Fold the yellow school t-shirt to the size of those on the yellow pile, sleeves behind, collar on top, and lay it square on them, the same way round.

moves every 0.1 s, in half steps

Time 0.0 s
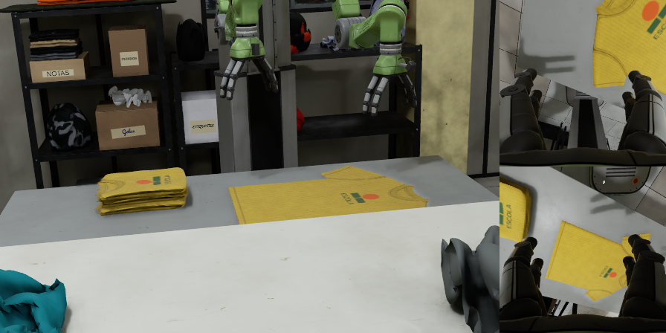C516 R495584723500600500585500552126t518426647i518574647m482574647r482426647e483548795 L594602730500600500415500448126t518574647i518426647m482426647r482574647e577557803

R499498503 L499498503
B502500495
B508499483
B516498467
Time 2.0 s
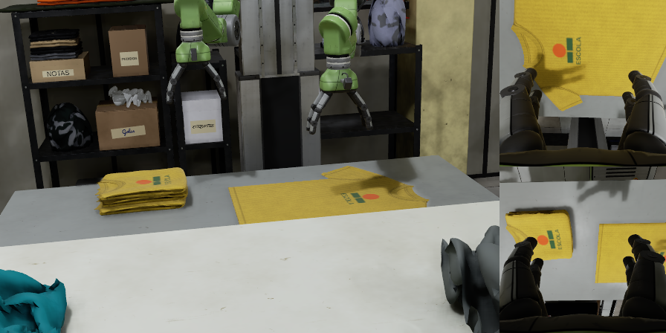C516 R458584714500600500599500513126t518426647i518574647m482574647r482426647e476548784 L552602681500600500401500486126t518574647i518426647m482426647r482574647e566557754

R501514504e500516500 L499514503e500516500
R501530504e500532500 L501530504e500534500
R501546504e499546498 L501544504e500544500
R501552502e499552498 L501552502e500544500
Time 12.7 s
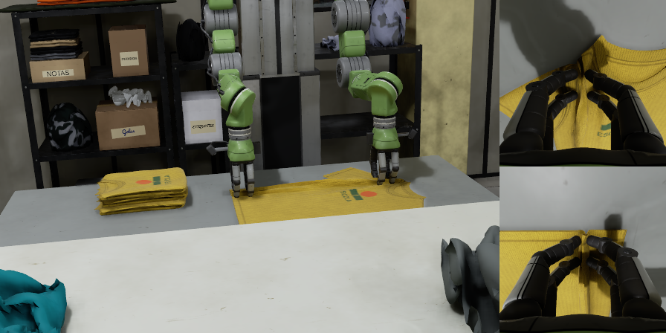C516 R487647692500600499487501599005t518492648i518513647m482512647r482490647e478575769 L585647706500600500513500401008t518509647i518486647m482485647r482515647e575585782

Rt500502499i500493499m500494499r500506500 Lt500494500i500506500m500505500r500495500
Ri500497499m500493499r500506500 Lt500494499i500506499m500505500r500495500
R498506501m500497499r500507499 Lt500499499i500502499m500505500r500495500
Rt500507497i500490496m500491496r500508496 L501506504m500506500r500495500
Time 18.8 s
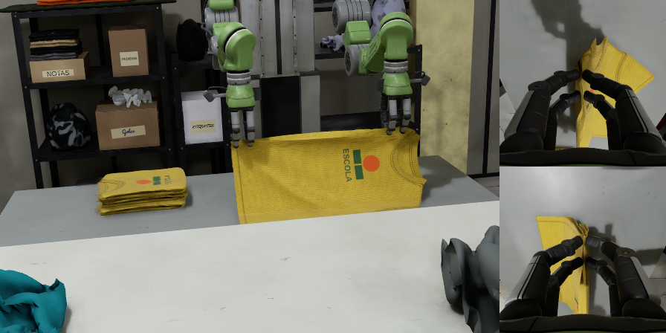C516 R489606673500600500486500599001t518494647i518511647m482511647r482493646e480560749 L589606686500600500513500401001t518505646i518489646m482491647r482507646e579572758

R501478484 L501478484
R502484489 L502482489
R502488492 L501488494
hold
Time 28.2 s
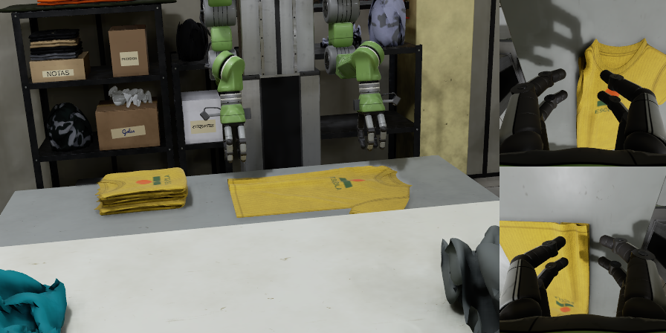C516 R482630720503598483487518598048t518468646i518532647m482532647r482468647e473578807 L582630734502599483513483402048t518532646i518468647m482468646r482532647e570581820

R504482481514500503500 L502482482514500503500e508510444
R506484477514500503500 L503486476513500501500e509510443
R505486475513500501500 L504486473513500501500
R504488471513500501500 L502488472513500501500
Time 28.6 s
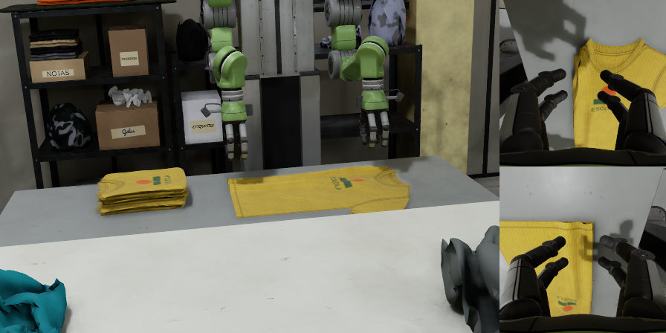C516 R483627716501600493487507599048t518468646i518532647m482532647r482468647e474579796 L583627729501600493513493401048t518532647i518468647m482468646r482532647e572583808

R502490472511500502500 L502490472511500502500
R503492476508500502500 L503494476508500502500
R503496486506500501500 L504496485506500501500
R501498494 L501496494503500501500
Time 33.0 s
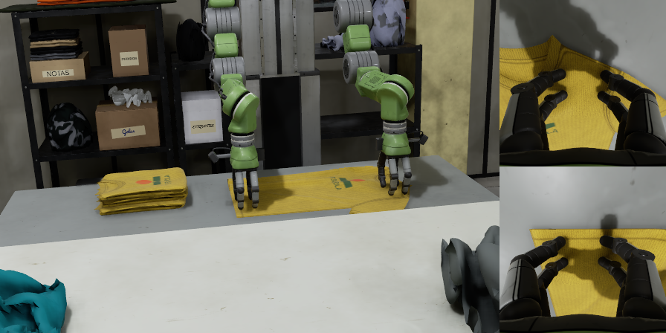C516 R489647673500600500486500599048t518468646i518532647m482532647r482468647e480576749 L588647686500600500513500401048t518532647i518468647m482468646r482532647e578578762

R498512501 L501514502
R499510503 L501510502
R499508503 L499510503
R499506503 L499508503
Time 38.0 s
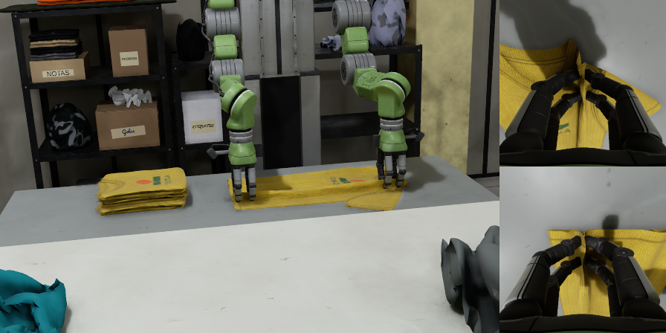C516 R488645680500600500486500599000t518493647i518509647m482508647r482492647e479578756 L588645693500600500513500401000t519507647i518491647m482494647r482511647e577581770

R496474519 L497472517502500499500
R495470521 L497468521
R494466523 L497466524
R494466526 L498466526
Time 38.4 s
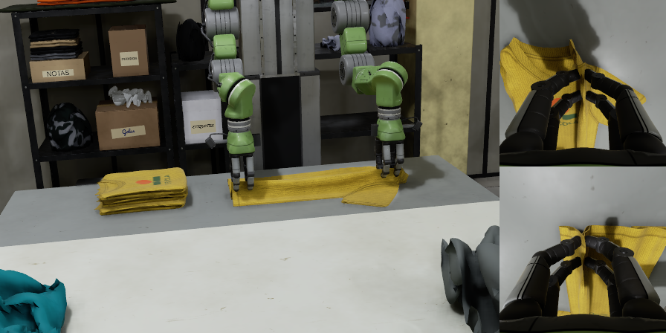C516 R487638684500600500486500599000t518493647i518509647m482508647r482492647e478579761 L587638698500600500513500401000t519507647i518491647m482494647r482511647e577581773

R495466528 L498466526
R496468529 L496466527
R496468529 L496466529
R496468529 L496468529
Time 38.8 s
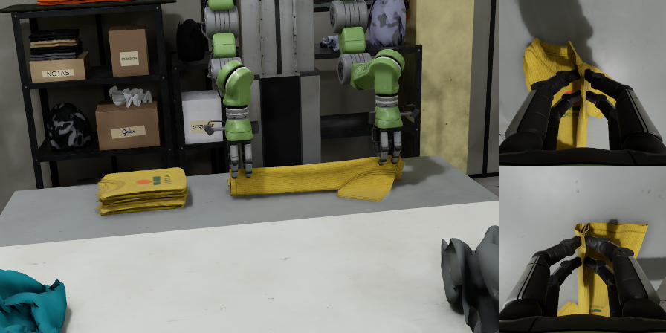C516 R486632690500600500486500599000t518493647i518509647m482508647r482492647e478579766 L586631703500600500513500401000t519507647i518491647m482494647r482511647e576582778

R496468529 L496468529
R496468529 L494468531
R496468529 L494468531
R497468531 L494470531
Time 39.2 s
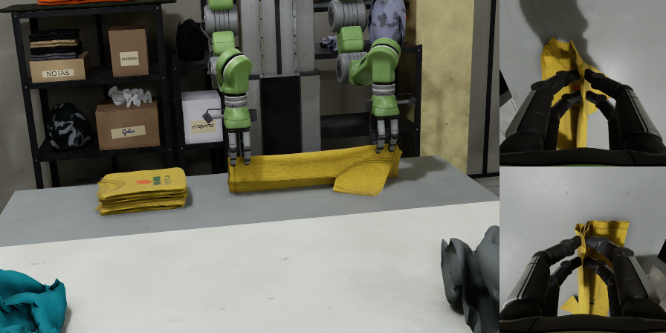C516 R486625696500600500486500599000t518493647i518509647m482508647r482492647e477578771 L585625709500600500513500401000t519507647i518491647m482494647r482511647e575582783

R495470532 L495470532
R495470532 L495470532
R495470532 L495470532
R495470532 L495472532
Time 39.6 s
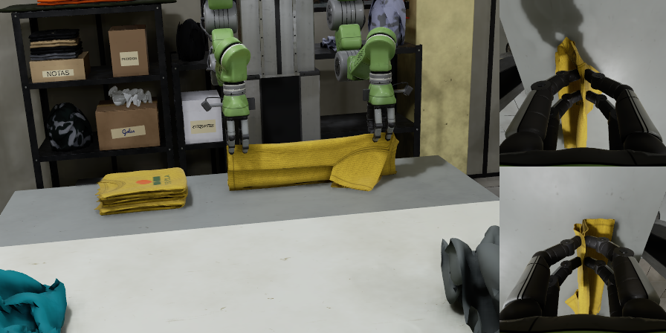C516 R485618703500600500486500599000t518493647i518509647m482508647r482492647e476576776 L584618716500600500513500401000t519507647i518491647m482494647r482511647e575581788

R495472532e498496511 L495472532e495480525
R495470532 L495470532
R495472532 L495470532
R495472532 L495472532
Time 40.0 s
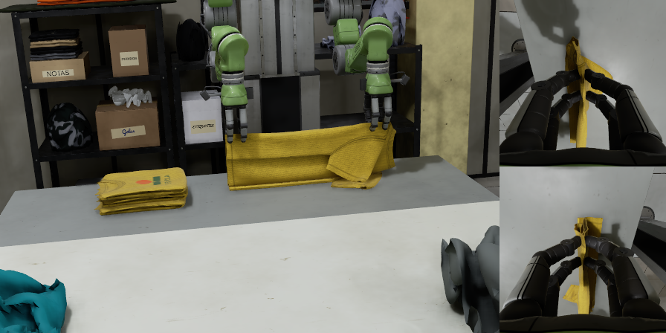C516 R484612709500600500486500599000t518493647i518509647m482508647r482492647e476575782 L583612723500600501513500401000t519507647i518491647m482494647r482511647e574577793

R495472532 L495472532
R495474532 L495474532
R496476529 L496476529
R495480525 L495480525
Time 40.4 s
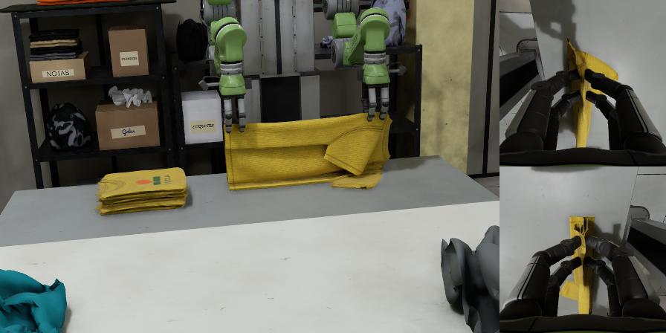C516 R483607716500600500486500599000t518493647i518509647m482508647r482492647e475572787 L583607729500600500513500401000t519507647i518491647m482494647r482511647e573572799

R497484521 L497484521
R497488517 L499488516
R499490513 L499492513
L498496508
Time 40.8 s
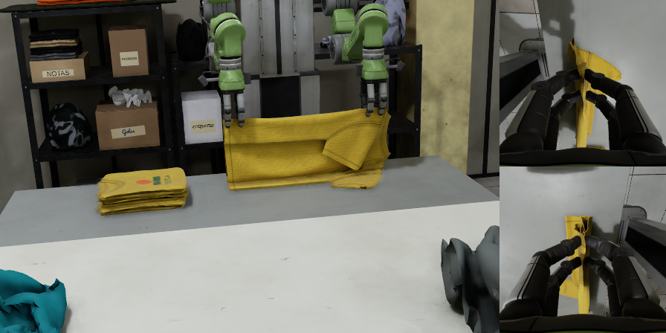C516 R483605719500600500486500599000t518493647i518509647m482508647r482492647e475569790 L582605732500600501513501401000t519507647i518491647m482494647r482511647e573569802

R499498503
hold
hold
hold
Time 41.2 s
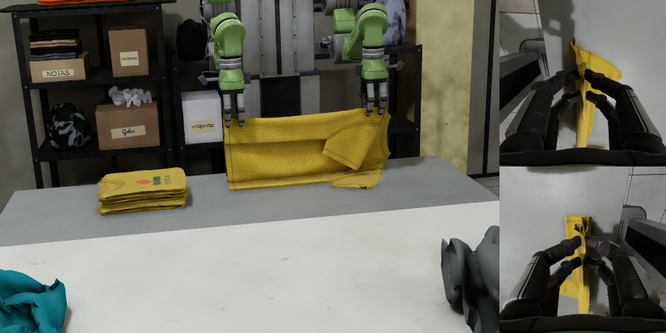C516 R483605719500600500486500599000t518493647i518509647m482508647r482492647e475569790 L582604732500600501513501401000t519507647i518491647m482494647r482511647e573569803

hold
hold
hold
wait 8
R499500506 L500500507
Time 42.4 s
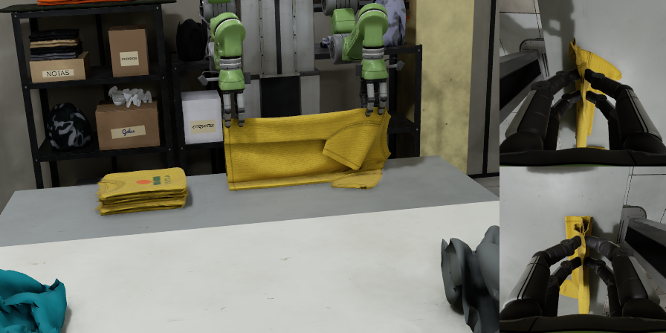C516 R483605719500600500486500599000t518493647i518509647m482508647r482492647e475569790 L582604732500600501513501401000t519507647i518491647m482494647r482511647e573569803

R498500511 L498502511
R499502516500502500500 L499502516e498498518
R497504517e499494516 L500502517e497496521
R497504517e498494518 L500504517e496498522
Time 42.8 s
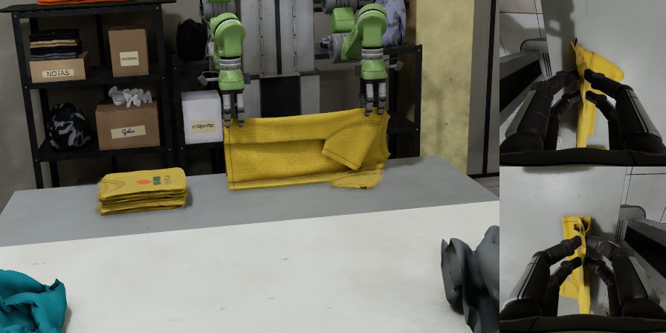C516 R482605721500600500487500599000t518493647i518509647m482508647r482492647e475569793 L582605735500600501513501401000t519507647i518491647m482494647r482511647e572569806

R497506517e498496518 L500508517498498501500e497500521
R498506511501500502500e499498513 L499508513e498502518
R500506507e498496508 L498506508e498500511
R500506500e500494500 L501506502502500499500e499496503
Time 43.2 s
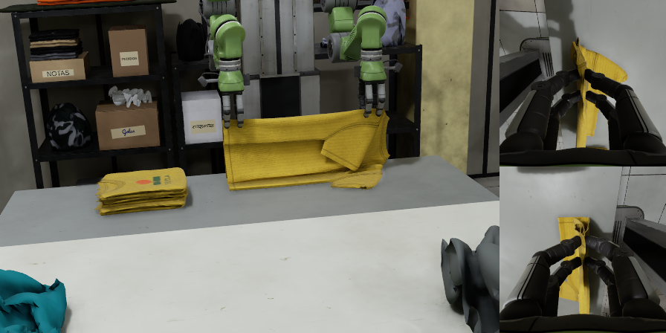C516 R482606724499600501487499599000t518493647i518509647m482508647r482492647e474568796 L582607737500600500514500401000t519507647i518491647m482494647r482511647e572569809

R501506494503500501500 L501506494503500501500
R501506487504500499500 L503506486503500501500
R503504479504500499500 L503504479503500501500
R504504473 L505504472504500499500
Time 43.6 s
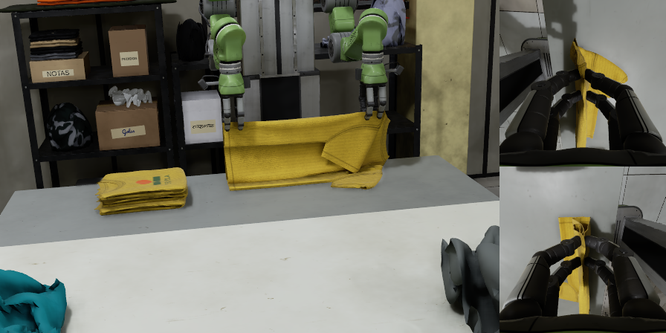C516 R482608721500600503487497599000t518493647i518509647m482508647r482492647e475567792 L582608735500600502514502401000t519507647i518491647m482494647r482511647e572569806

R505504468503500501500 L505504468504500499500
R505506468504500502500 L505504468503500501500
R505506468504500502500 L505504468503500501500
R503506469503500501500 L506506469504500502500
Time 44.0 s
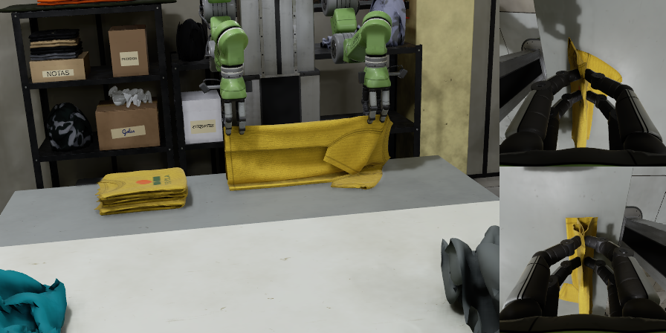C516 R483609714499600506487494599000t518493647i518509647m482508647r482492647e476567784 L583609728500600505514505401000t519507647i518491647m482494647r482511647e573568797

R504506471504500499500 L505506472504500502500
R504508473506500501500 L504508473506500501500
R504510473506500501500 L504510473506500501500
R503512476506500501500 L505512475506500501500
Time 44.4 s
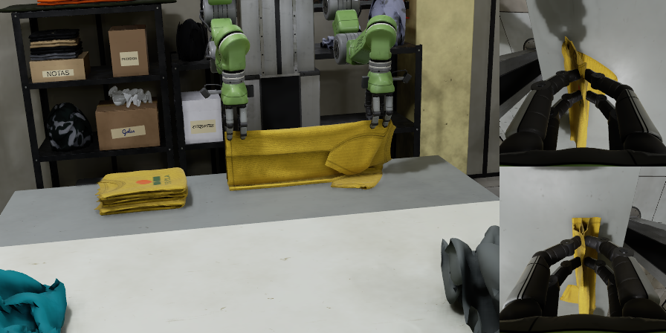C516 R484611709498599510487490599000t518493647i518509647m482508647r482492647e477567776 L584611722498600509514510401000t519507647i518491647m482494647r482511646e575567789

R503514476507502500500 L505514475507500500500
R503516476507502500500 L503514476507500500500
R503516476506500501500 L503516476506500501500
R503516476506500501500 L504518478506500501500
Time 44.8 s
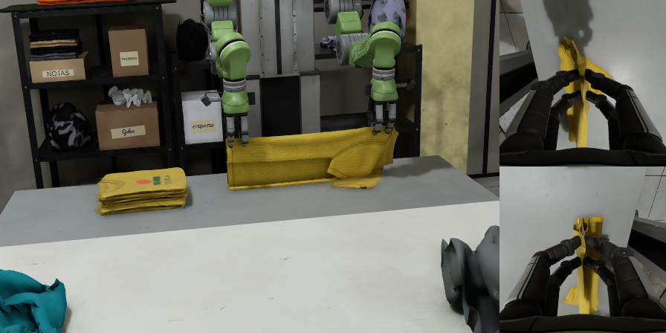C516 R485615702498599516487484598000t518493647i518509647m482508647r482492647e477567768 L585615716498599515514516402000t519507647i518491647m482494647r482511646e576567781

R503516476506500501500 L504518478506500501500
R503518476507500503500t500535475 L504518478507500500500
R503520479508500502500 L503518476507500500500
R501522477507500500500 L503520476506500501500
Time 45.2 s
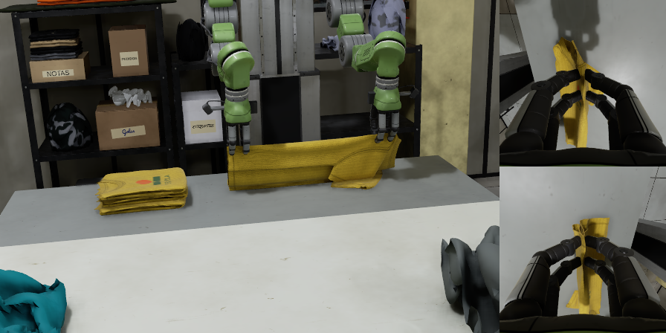C516 R485619697497598522488478597000t518493647i518509647m482508647r482492647e478567760 L585619711497598521514521403000t519507647i518491647m482494647r482511646e577567773

R501522477506500501500 L504522478506500501500
R504524478506500501500 L504524478508500502500
R504524478506500501500 L504524478508500502500
R503524479507500500500 L504524478506500501500
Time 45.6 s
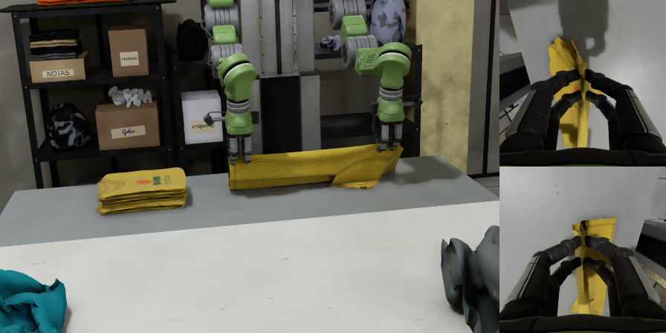C516 R486624692496596527488473595000t518493647i518509647m482508647r482492647e479567752 L586624706496596527513527405000t519507647i518491647m482494647r482510646e578567765

R503524479508500502500 L503524479506500501500
R503524479507500503500 L503524479506500501500
R503524479506500501500 L504524478506500501500
R503526479506500501500 L504526478507500500500
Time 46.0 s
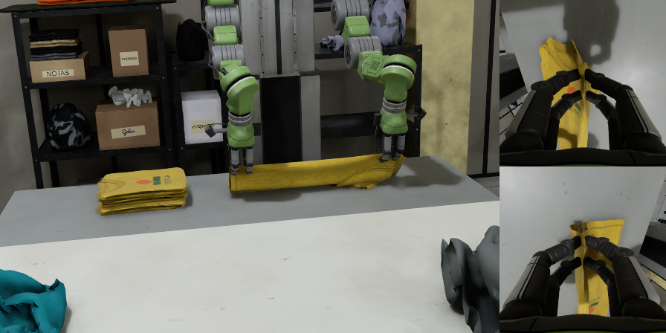C516 R487630687495594533488467594000t518493647i518509647m482509647r482492647e480566744 L587630701496595532513532406000t519507646i518491647m482494647r482510646e579567757

R503526479507500500500 L503526479507500500500
R503528479507500500500r500548461 L504526481506500501500
R503528479506500501500 L504528481507500503500
R503528479506500501500e505494475 L504528481508500502500e509456443
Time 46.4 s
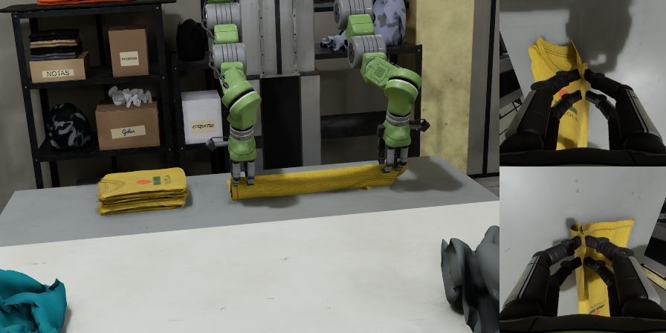C516 R487636683495592538488461591000t518493647i518509647m482509647r482492647e482564734 L588636696495592538513538408000t519507646i518491647m482494647r482510646e580564748

R503528479506500501500 L503528479507500500500
R502526482508500502500e509454438 L504524481504500499500e503478466
R503520486 L503520486503500501500e507482457
R502514492503500501500 L503516491503500501500
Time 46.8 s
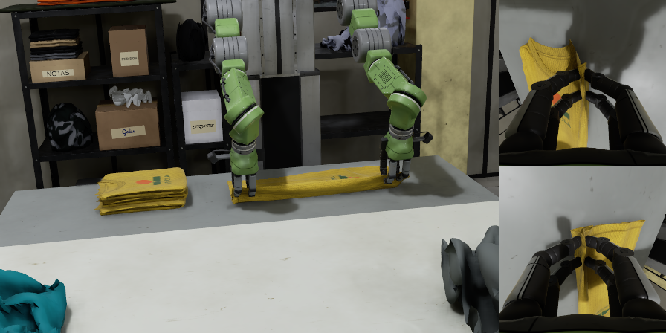C516 R488642678494590543488457589000t518493647i518509647m482509647r482492647e483558724 L588642692494590542513543410000t519507646i518491647m482494647r482510646e582558737

R499510496 L501508494503500501500
R499502498500500500500 L500502500
hold
hold
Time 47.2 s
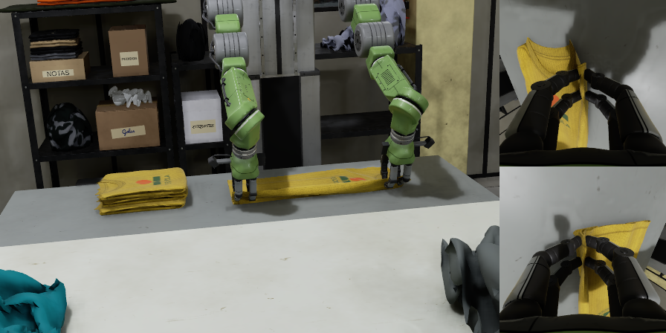C516 R488644677494590544488456589000t518493647i518509647m482509647r482492647e483555720 L588644690494590544512544411000t519507646i518491647m482494647r482510646e582554733

hold
hold
hold
R499496506 L499496506
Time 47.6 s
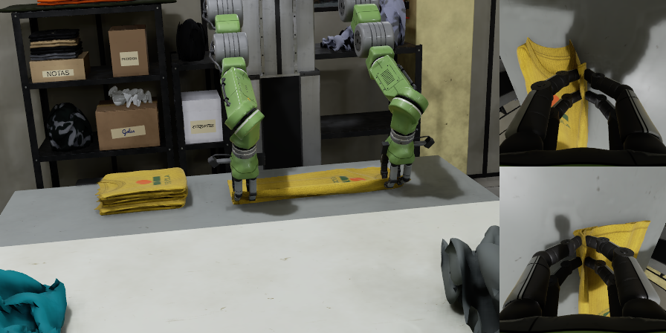C516 R488644677494590544488456589000t518493647i518509647m482509647r482492647e483555720 L588643690494590543512544411000t519507646i518491647m482494647r482510646e582554733

hold
R500496507
L501496504
hold
